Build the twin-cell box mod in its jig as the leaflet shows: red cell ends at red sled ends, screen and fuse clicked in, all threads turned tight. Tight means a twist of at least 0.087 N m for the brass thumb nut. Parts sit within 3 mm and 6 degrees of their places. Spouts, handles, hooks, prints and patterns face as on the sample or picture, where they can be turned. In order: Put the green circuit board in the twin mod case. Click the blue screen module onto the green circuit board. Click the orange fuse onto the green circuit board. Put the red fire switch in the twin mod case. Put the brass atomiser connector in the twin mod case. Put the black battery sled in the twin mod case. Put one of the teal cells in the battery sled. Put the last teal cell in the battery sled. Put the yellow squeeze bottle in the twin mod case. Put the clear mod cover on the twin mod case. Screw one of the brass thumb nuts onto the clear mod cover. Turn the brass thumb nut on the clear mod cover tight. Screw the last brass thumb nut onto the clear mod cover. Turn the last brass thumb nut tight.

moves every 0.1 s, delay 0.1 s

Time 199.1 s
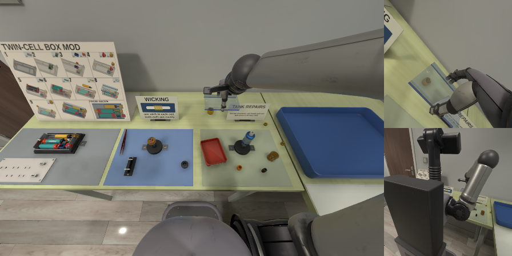C555 R526583340500600501501499600065t513500605i520578605m505578605r492536547e558508255

hold
hold
R498500500
R498500501
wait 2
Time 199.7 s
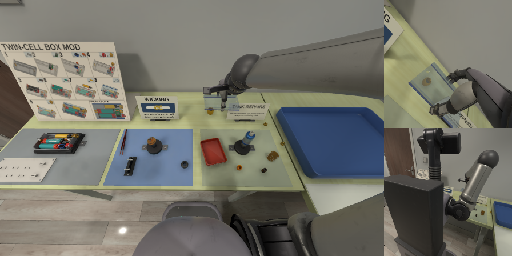C555 R526583340500600501500499600065t513500605i520578605m505578605r492536547e557508255

hold
hold
B499502500
B498507500
B496514500
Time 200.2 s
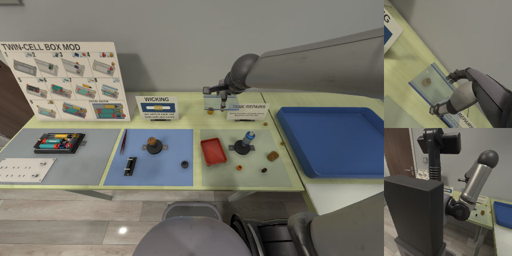C555 R526583340500600501500499600065t513500605i520578605m505578605r492536547e557508255

B493521500
B491528500
B488536500
B487542500
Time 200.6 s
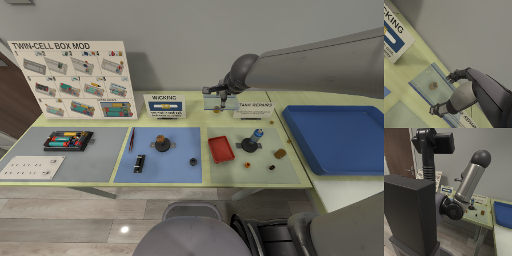C555 R525583340500600501500499600065t513500605i520578605m505578605r492536547e558508256

B484548500
B483553500
B481559500
B480563500
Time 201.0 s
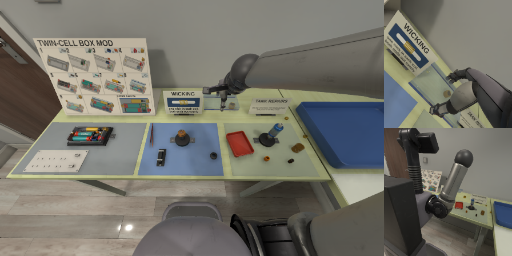C555 R525583340500600501500499600065t513500605i520578605m505578605r492536547e560508256

B479566500
B478568500
B477571500
B476572500
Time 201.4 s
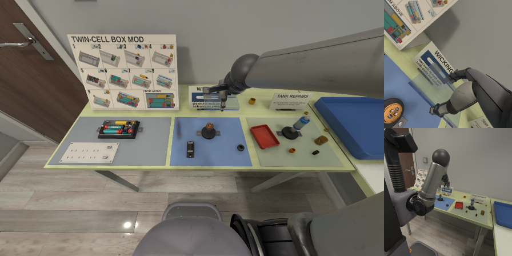C555 R526583340500600501500499600065t513500605i520578605m505578605r492536547e561508257

B476573500
B477572500
B477572500
B478570500
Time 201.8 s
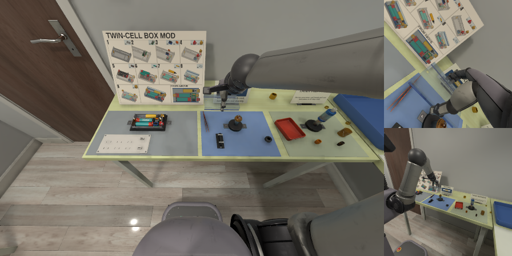C555 R526583340500600501500499600065t513500605i520578605m505578605r492536547e561508257

B478567500
B480563500
B481560500
B482555500
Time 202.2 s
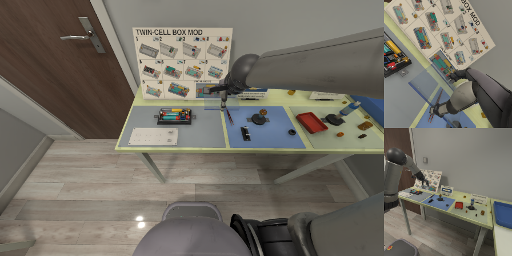C555 R526583340500600501500499600065t513500605i520578605m505578605r492536547e561508257

B484550500
B486544500
B488538500
B490530500
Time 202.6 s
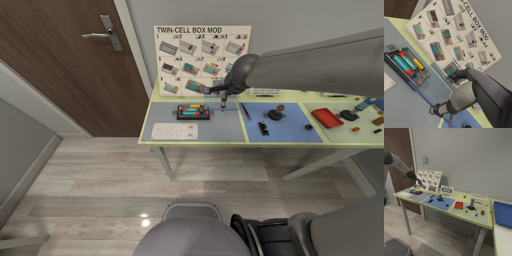C555 R526583340500600501500499600065t513500605i520578605m505578605r492536547e560508256

B492523500
B495516500
B497509500
hold
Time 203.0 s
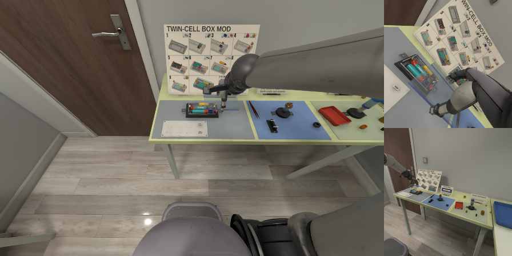C555 R526583340500600501500499600065t513500605i520578605m505578605r492536547e558508256

hold
hold
hold
hold
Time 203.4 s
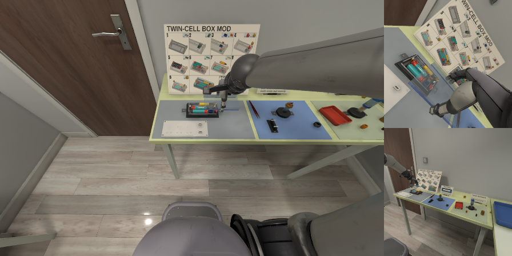C555 R526583340500600501500499600065t513500605i520578605m505578605r492536547e557508255

R494505505
R488511511
R479521521
R472528528
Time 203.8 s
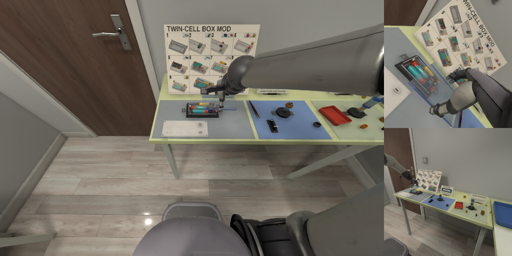C555 R524585342500600501500499600065t513500605i520578605m505578605r492536547e555508258

R468532532
R467533532
R474529525
R483524516
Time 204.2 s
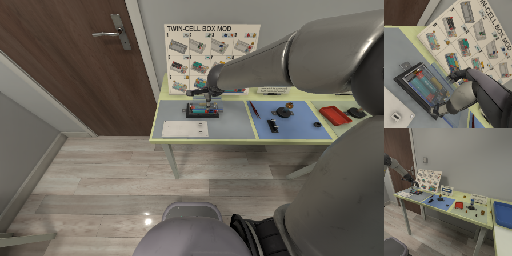C555 R513596353500600501501499600065t513500605i520578605m505578605r492536547e543511270

R493515507
hold
R500501499501500500500
hold
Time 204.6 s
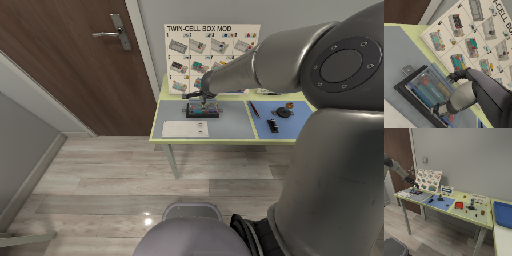C555 R511602356500600501500499600065t513500605i520578605m505578605r492536547e537515276

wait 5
R500499499
R501499499
hold
hold
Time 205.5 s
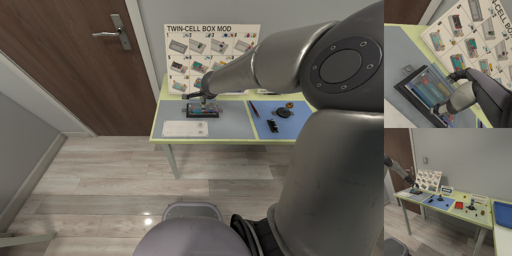C555 R511602356500600502500498600065t513500605i520578605m505578605r492536547e536514275

hold
R499501499
R500503499501499499500
R500504499
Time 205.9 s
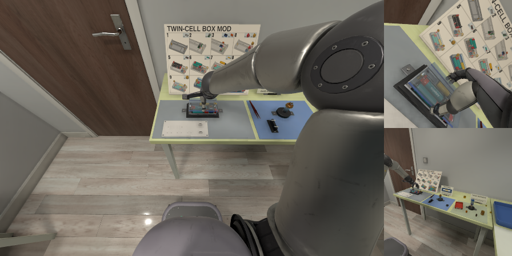C555 R511602355500600502500498600065t513500605i520578605m505578605r492536547e536514275

R501503500
R500502500
R499501501
R498501500
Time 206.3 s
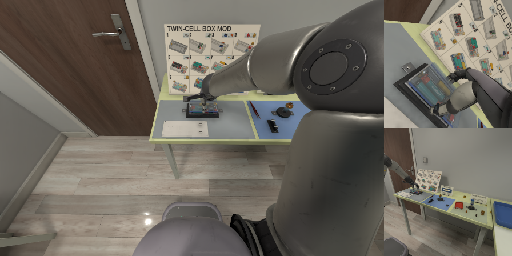C555 R511603356501600502499498600065t513500605i520578605m505578605r492536547e534514276

hold
R498501498
hold
R499500498
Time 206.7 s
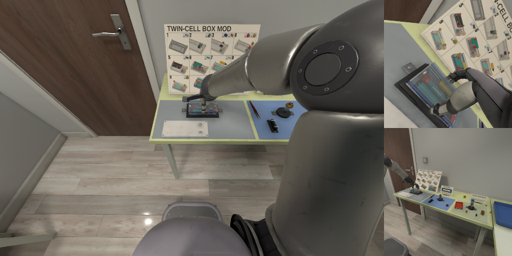C555 R511604355501600502500498600065t513500605i520578605m505578605r492536547e534515276

R501500499
R501501499
R501501500
Rt499512501i500492501
R500502501
